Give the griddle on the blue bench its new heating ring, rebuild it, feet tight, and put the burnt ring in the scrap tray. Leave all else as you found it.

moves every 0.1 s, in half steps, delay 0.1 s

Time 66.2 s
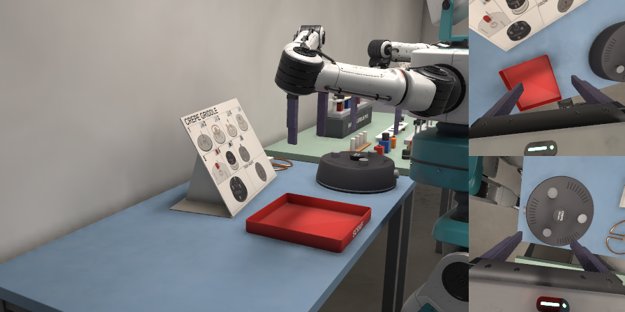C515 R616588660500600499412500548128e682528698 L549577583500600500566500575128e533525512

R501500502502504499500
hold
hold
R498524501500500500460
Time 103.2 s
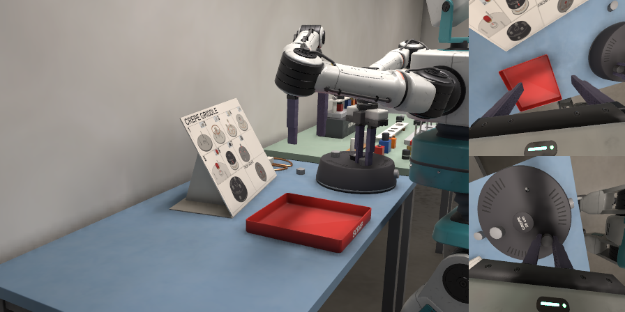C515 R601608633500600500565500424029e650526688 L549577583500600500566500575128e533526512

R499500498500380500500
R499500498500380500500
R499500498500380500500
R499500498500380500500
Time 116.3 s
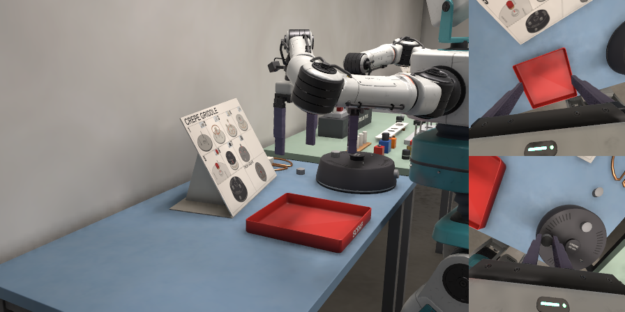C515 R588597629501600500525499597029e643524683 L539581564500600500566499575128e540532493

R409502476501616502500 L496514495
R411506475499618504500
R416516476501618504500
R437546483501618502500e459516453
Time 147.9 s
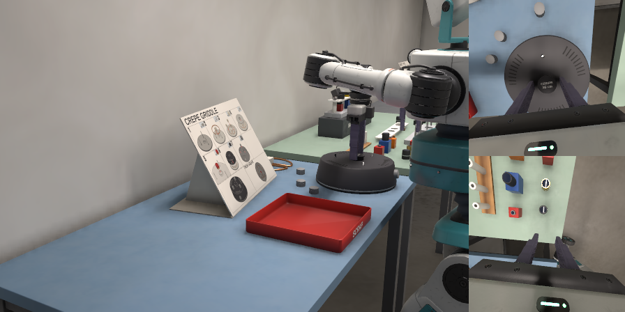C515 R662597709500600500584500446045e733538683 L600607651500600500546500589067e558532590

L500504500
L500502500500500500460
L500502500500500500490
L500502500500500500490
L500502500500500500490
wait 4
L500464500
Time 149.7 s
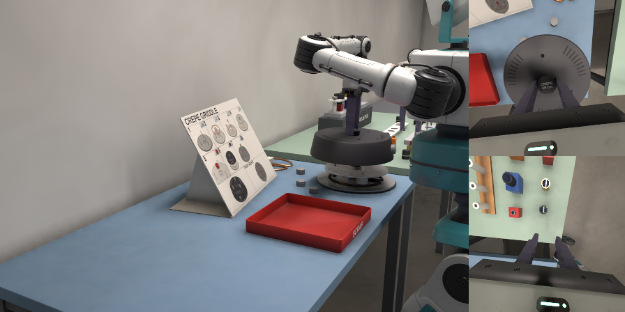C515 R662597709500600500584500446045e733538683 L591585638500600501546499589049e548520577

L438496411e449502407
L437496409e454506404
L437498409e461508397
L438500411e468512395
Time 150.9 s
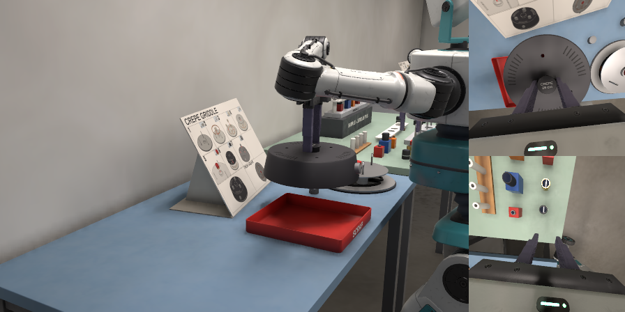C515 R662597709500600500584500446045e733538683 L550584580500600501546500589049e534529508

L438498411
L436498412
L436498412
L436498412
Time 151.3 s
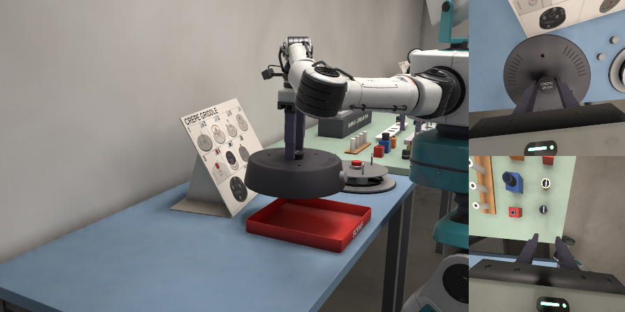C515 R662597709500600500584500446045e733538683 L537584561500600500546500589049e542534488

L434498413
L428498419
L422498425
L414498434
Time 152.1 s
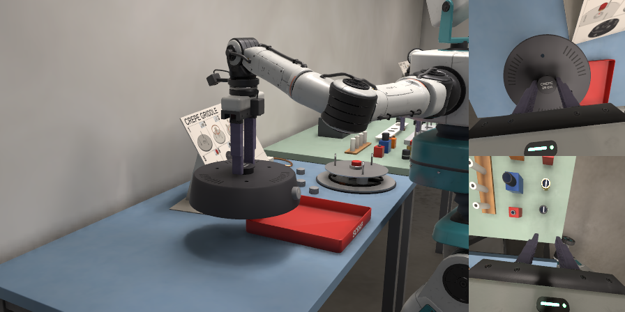C515 R662597709500600500584500446045e733538683 L503584530501600500546499589049e551538477

L391502514e453474567
L393510522e449480579
L398528524
L412552521
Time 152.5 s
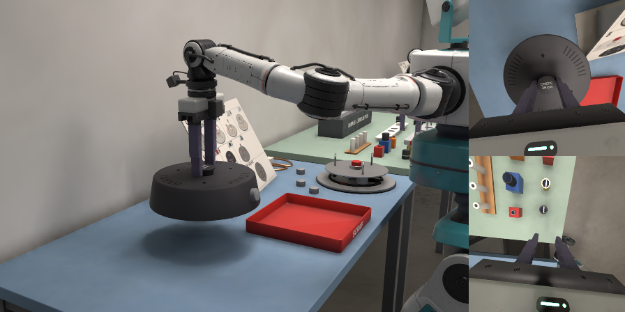C515 R662597709500600500584500446045e733538683 L480586531501600500546499589049e540534491

L430572518
L453586512
L475588508
L489566506
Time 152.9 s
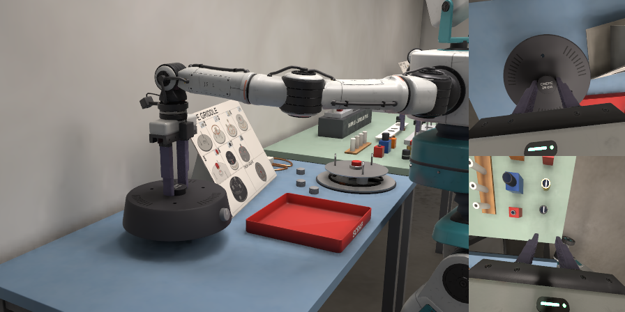C515 R662597709500600500584500446045e733538683 L465601534501600500546500589049e534537505

L498538505500500500519
L501516504
L501506502
hold
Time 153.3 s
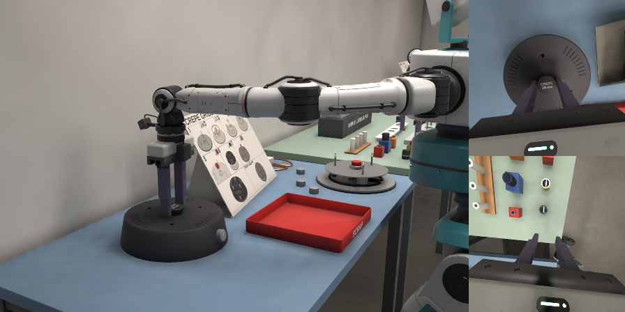C515 R662597709500600500584500446045e733538683 L463611535500600500546500589049e533541507

hold
L500502500
hold
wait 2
L500480500
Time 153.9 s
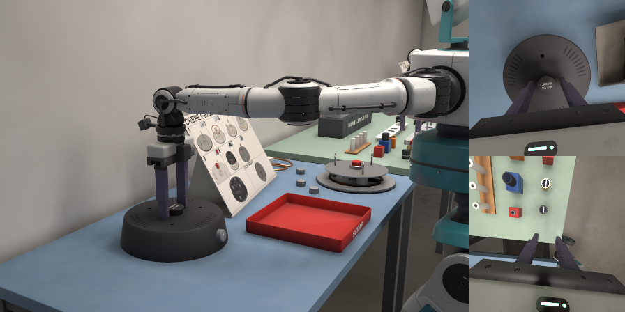C515 R662597709500600500584500446045e733538683 L463611535500600500546500589068e533541507

L506460504500500500494
L530450526e511478475
L559454550e516480461
L577466565e514486466
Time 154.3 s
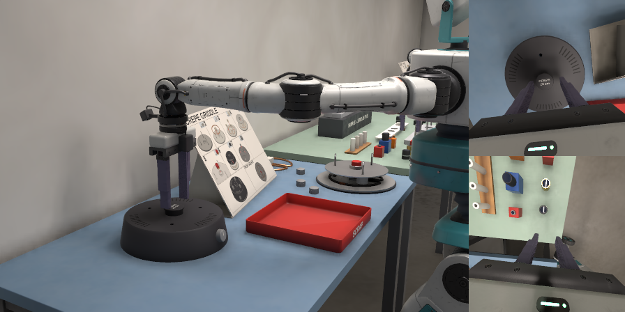C515 R662597709500600500584500446045e733537683 L466604537500600500546500589068e534538505

L585480568
L586488572
L586490572
L588494573
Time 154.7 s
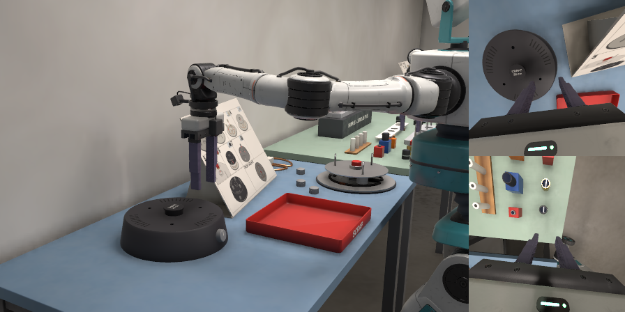C515 R662597709500600500584500446045e733538683 L483599552499600500546501589062e536536499

L588494573
L587496574e492494520
L587498574e490490527
L587498574
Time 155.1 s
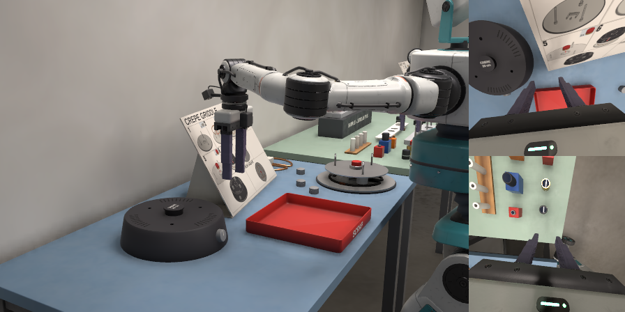C515 R662597709500600500584500446045e733538683 L502597568499600500545501589062e535536501

L587498574
L586498572
L586500572
L586500572e487492561
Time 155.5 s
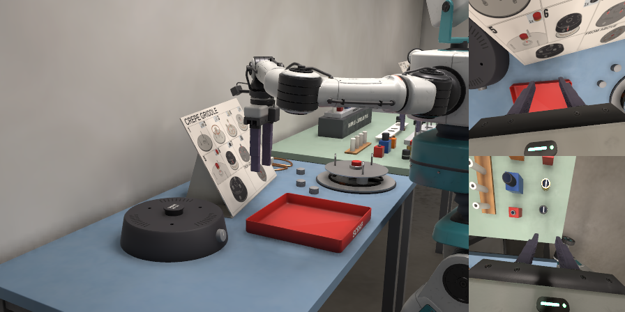C515 R662597709500600500584500446045e733538683 L520597584499600500545501589062e532535510

L586500572e489492567
L586500572e492492577
L586500572e496494582
L586500572e501492584
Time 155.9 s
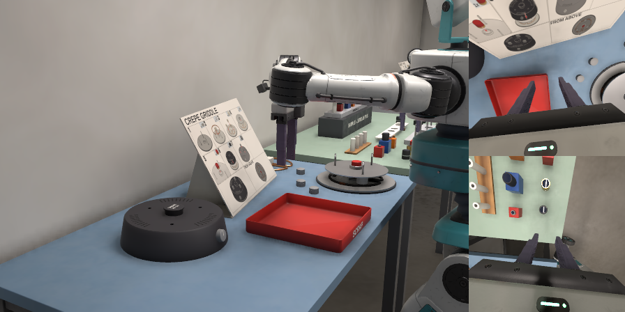C515 R662597709500600500584500446045e733538683 L539597599500600500545501589062e530533525

L586500572
L586502572
L584502573
L584502573
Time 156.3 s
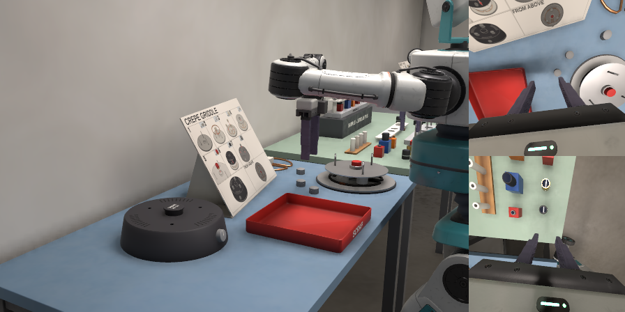C515 R662597709500600500584500446045e733538683 L558597615500600499545501589062e531532545

L586502572e533496590
L586504572e542494591
L583504571e550494591
L583504571
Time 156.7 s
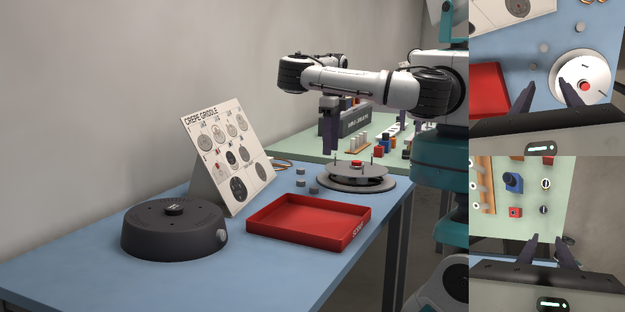C515 R662597709500600500584500446045e733538683 L576598631500600499545501589062e539531566

L583506571
L583512569
L574520561
L545524538
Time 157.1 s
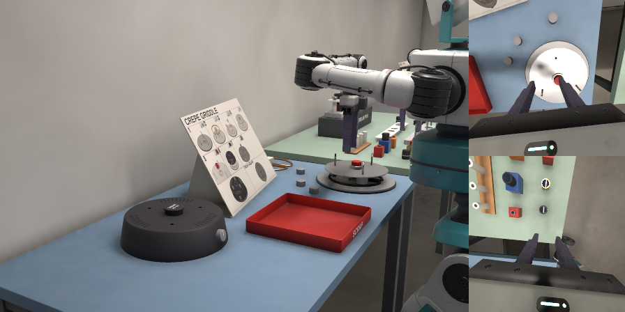C515 R662597709500600500584500446045e733538683 L595599646500600499545501589062e553532585

L513524514
L498516501
L497506499
hold
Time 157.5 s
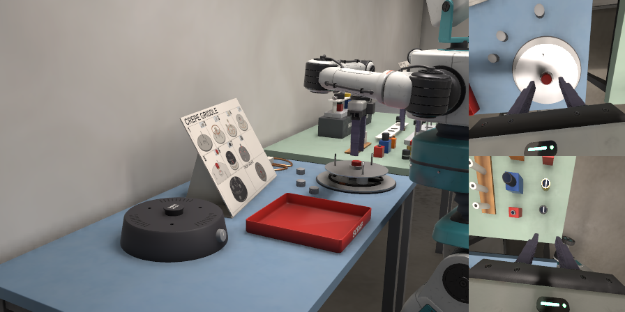C515 R662597709500600500584500446045e733538683 L600604651500600500545500589062e558535590

hold
hold
L498528501
L498554501e501522502
L500556500
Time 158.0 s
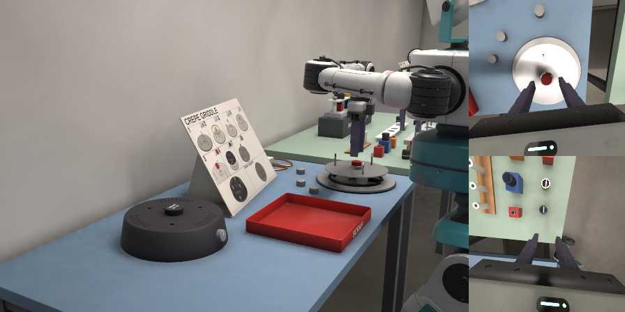C515 R662597709500600500584500446045e733538683 L600606651500600500546500589062e557536590

L500540500500500500460
L500524500500500500460
L500512500500500500460
hold
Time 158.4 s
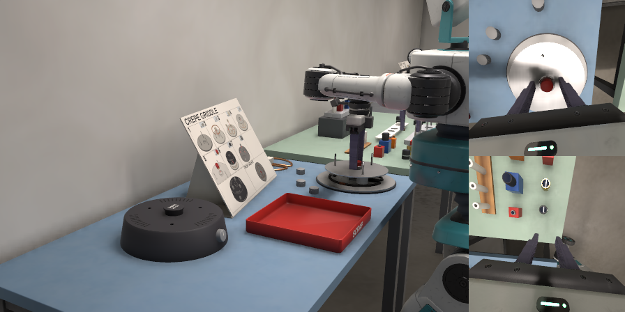C515 R662597709500600500584500446045e733538683 L600616651500600500545500589062e558541590

L500500500500500500460
L500500500500500500490
L500500500500500500490
L500500500500500500490
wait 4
L500450500
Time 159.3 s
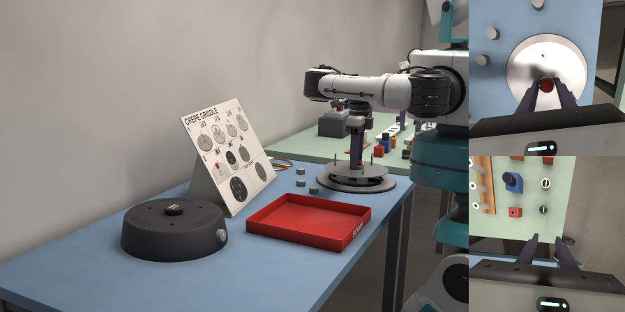C515 R662597709500600500584500446045e733538683 L600616651500600500545500589043e558541590

L496406493
L478420459
L456464422500500500500e435476433
L446486402e427484417
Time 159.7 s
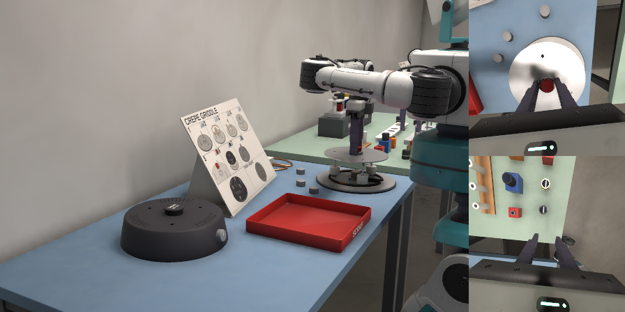C515 R663597709500600500584500446045e733538683 L597602645500600500546500589043e554535587

L444494399e434490413
L445496400
L445496400
L444498399
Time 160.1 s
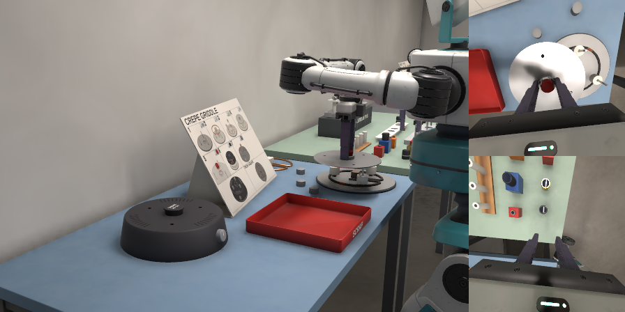C515 R662597709500600500584500446045e733538683 L585601624500600501546499589043e539532567

L444498399
L444498399
L444498399e482498379
L444500399
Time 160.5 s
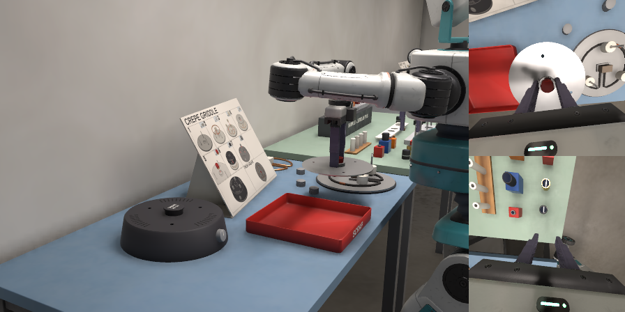C515 R662597709500600500584500446045e733538683 L573601602500600501546499589043e531533543

L445498400
L445498400
L445500400
L444500399
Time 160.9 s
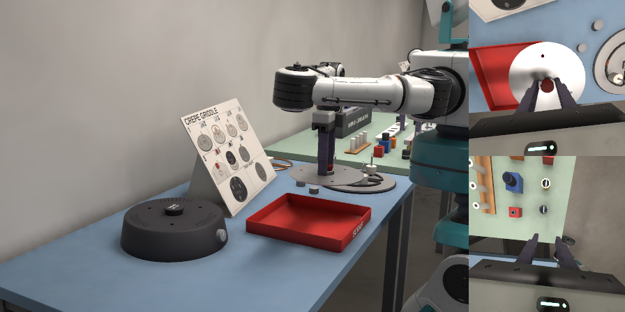C515 R662597709500600500584500446045e733538683 L561601580500600501546499589043e531535514

L444500399
L444498399
L445498400
L445498400
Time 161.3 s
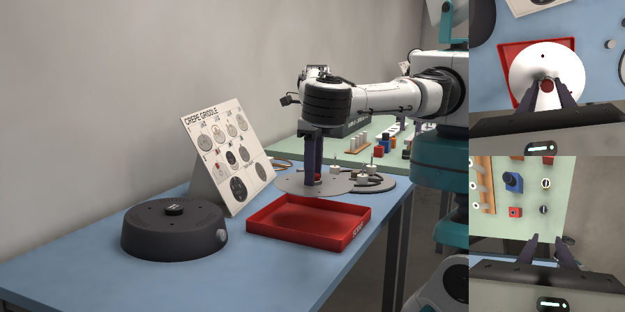C515 R662597709500600500584500446045e733538683 L549601558501600500546499589043e543538486

L443500401
L443502401
L445502400
Re500498500 L445504400e569512455
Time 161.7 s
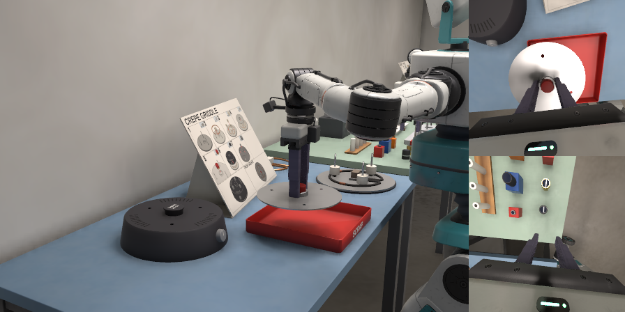C515 R662597709500600500584500446045e733538683 L537601537501600500546499589043e561540468

L445506400e560514465
L443510401e552508472
L445516400e538504483
L446524402e533502485
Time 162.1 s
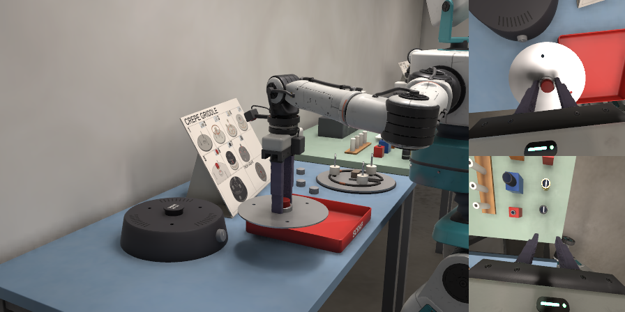C515 R662597709500600500584500446045e733538683 L525603515501600501546499589043e574542460

L448532408e522500490
L455552423e509500497
L465572440e502500499
L478576467e498498501
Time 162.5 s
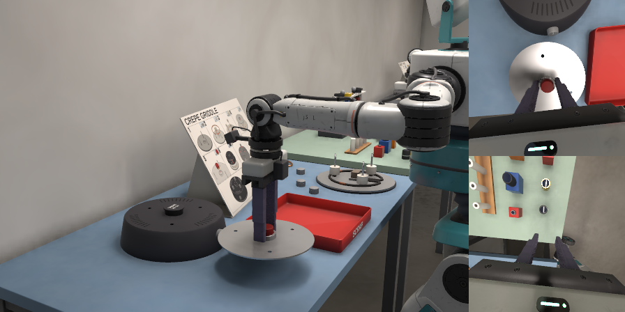C515 R662597709500600500584500446045e733538683 L515613497501600500546499589043e579542458

L492568490e494498502
L498548501e494498502
L501530502500500500518e496500501
L501514502
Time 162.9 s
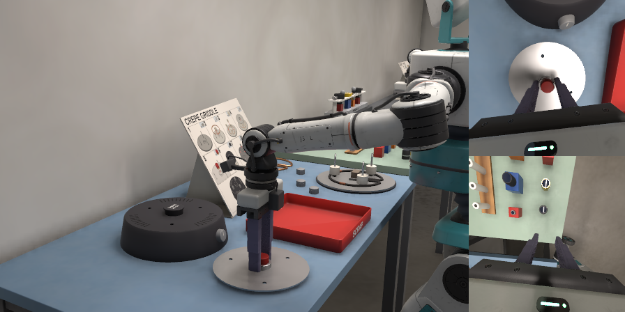C515 R662597709500600500584500446045e733538683 L514626494500600500546500589043e578542458

L499506503
hold
hold
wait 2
R475488475500500500505 L500468500
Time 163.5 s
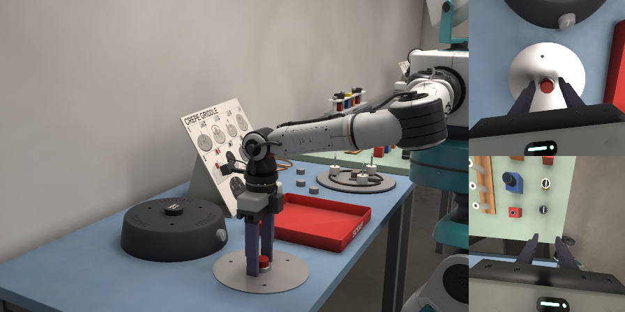C515 R662597709500600500584500446045e733538683 L514627494500600500546500589061e577542459

R449478450 L501434502
R432480432e456462526 L506410513
R425488422e445454529 L512402528500500500500e501504497
R422494419e434452529 L520410552e491506503
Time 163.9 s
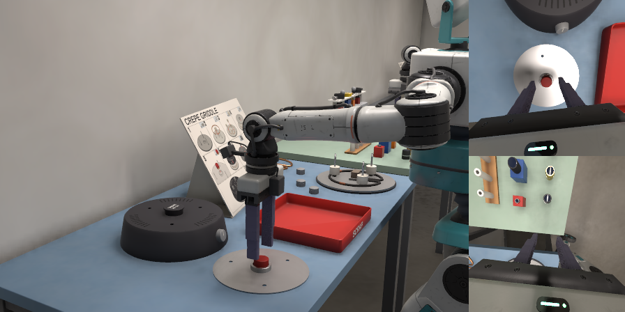C515 R653594700500600500584500446050e727533687 L514615495500600500546500589061e579541458

R419498418e423454528 L530428574e473502509
R417500418e414454525 L537446591e463498515
R418504416e403456520 L540462598e456496519
R419510418e397462514 L542476604e448494526
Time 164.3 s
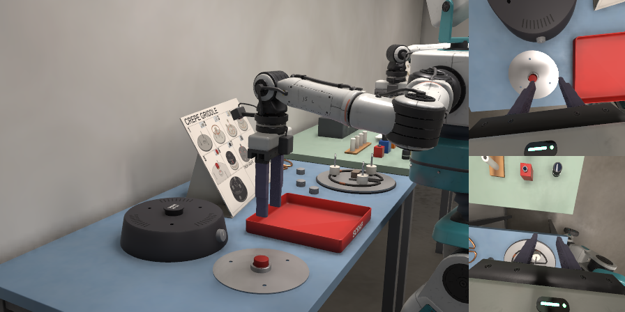C515 R636593682501600501584500446050e710523693 L520599510499600500546501589061e575542460

R420518420e393470507 L542484606
R429536429 L542490606
R442552442 L542496606
R466548467 L543498608
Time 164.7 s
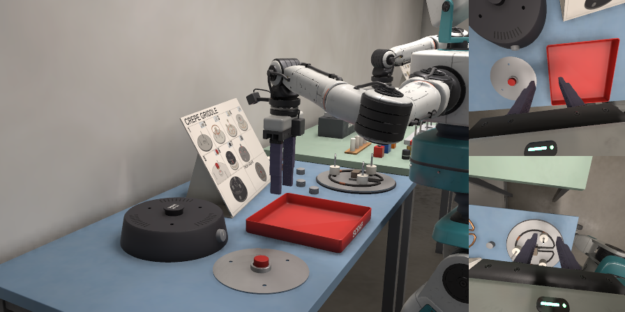C515 R620597665501600501584499446050e686516695 L529595532499600499546501589061e562540467

R488534489 L543500608
R498516501 L545500607
L542502606
R498500501 L542504604
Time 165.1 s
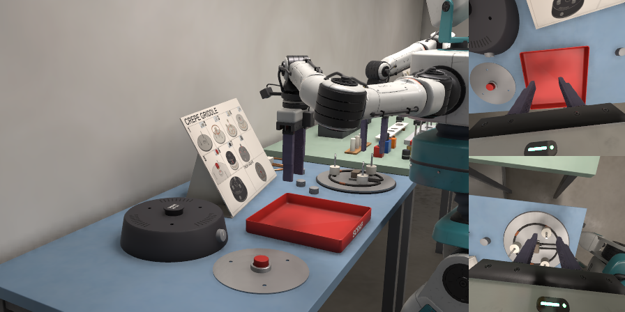C515 R616605660500600500584500446050e679518695 L538595556500600499546501589061e546537482

L542504604e447484598
L537506595
L531508578
L520508546
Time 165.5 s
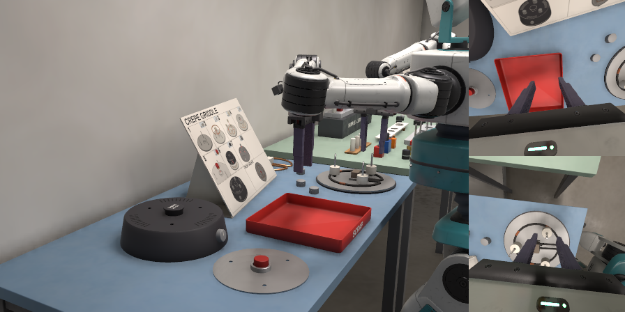C515 R615605660500600500584500446050e679519695 L547596578500600499546501589061e534535504

hold
hold
hold
hold
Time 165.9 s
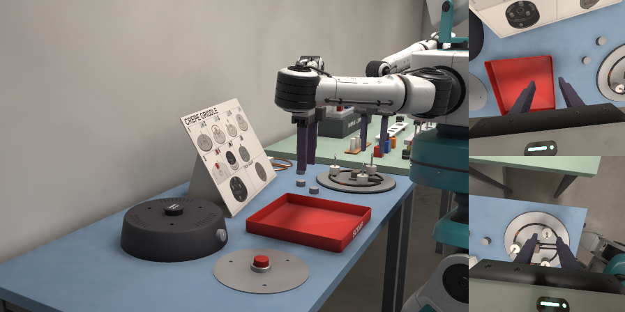C515 R615605660500600500584500446050e679519695 L549597583500600500546500589061e532535511

hold
R500524500
R501550502
R501564502e484522503
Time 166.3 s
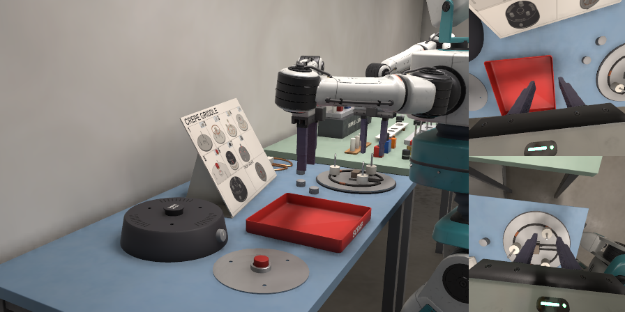C515 R615608660500600500584500446050e679519696 L549597583500600500546500589061e532535510

R500562500
R500548500
R500534500500500500460
R500518500500500500460
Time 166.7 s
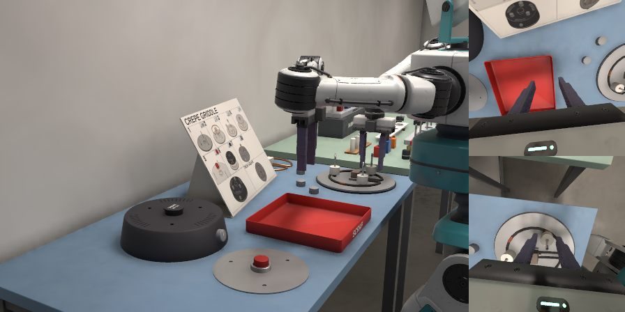C515 R615620661500600500584500446050e676525696 L549597583500600500546500589061e532535510

R500508500500500500460
R500502500501500502460
R500500500500500500490
R500500500500500500490
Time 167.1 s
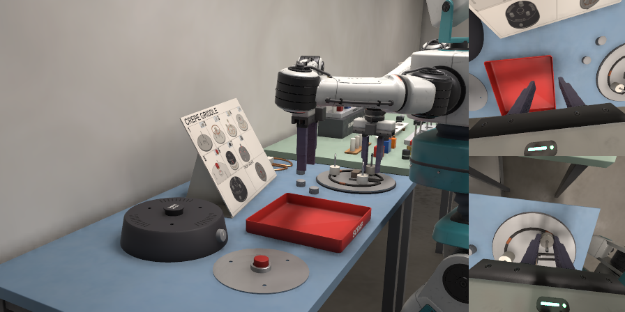C515 R615622661500600500584500446033e675526697 L549597583500600500546500589061e532535510

R500500500500500500490
hold
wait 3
R500468500 L485486482
R500432500 L470474462
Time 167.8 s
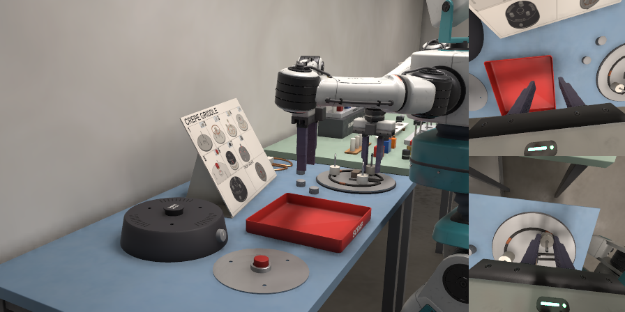C515 R615622661500600500584500446033e675526697 L549597583500600500546500589061e532535510

R500408500 L455480441
R497406492e516454490 L447494431
R485428463e478456484 L453514436
R469456428e439464481 L464526451
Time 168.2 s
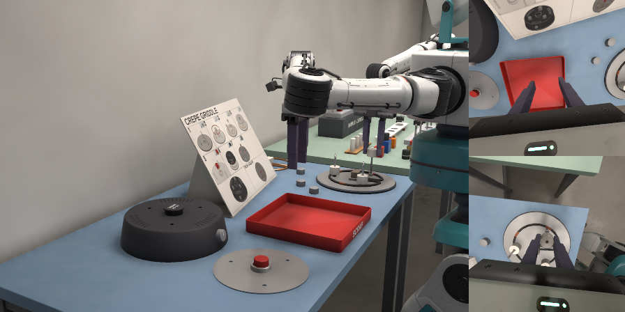C515 R615605660500600500584500446033e679518695 L540593572500600500546500589061e537535497

R463480411e414472472 L478520474
R461492405e411478467
R461496404e411484461
R461500404e411488454
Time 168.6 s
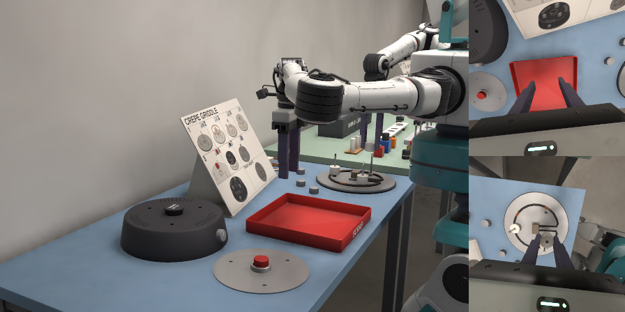C515 R608598643501600501584500446033e663511689 L535597565500600500546500589061e540537491

R461506404
R461512404
R462526407
R465540415
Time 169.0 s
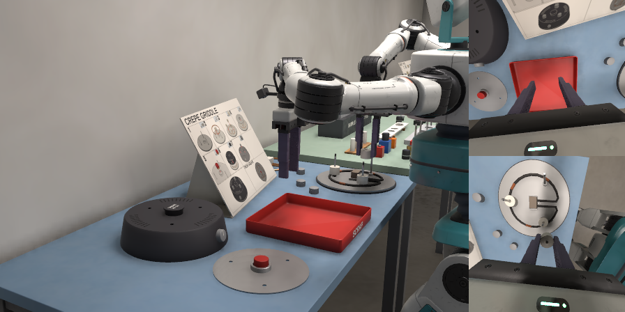C515 R600599621501600501584500446033e643510678 L535597566500600500546500589061e540537491

R469560428
R476576443
R484586465e456542464
R492586482e471538478
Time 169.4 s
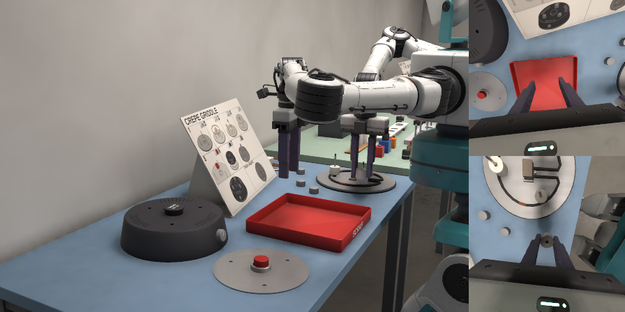C515 R593612605501600500584499446033e627517666 L535597565500600500546500589061e540537491

R496564495
R500538500501500502517 L500500500
R501518502
R500508500
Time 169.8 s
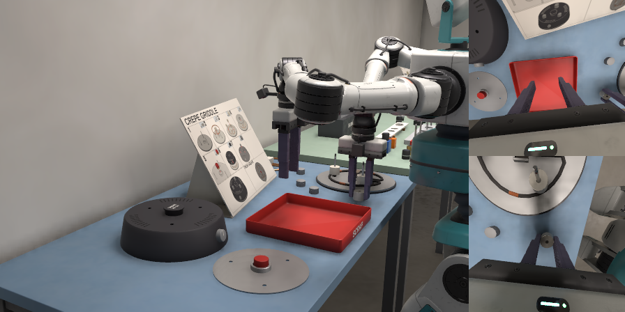C515 R592626603500600500584500446033e623523662 L535597566500600500546500589061e540537491

hold
hold
hold
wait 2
R500474500
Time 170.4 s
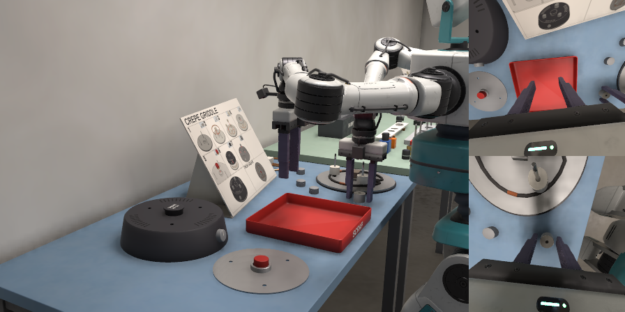C515 R592627603500600500584500446050e622524662 L535597566500600500546500589061e540537491

R501444502
R503420508
R506408517
R511410539499500498500
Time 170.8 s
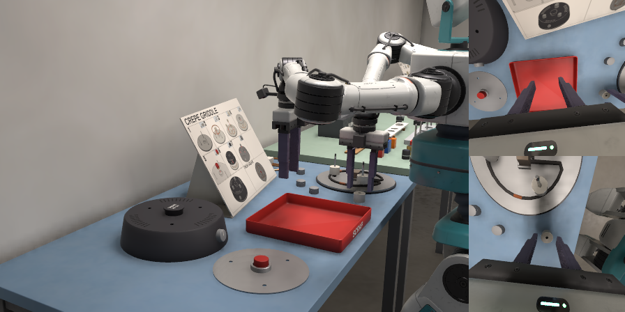C515 R592616603499600500584501446050e625518664 L535597565500600500546500589061e540537491

R518426559
R525456580
R530482593
R529502598e573502560
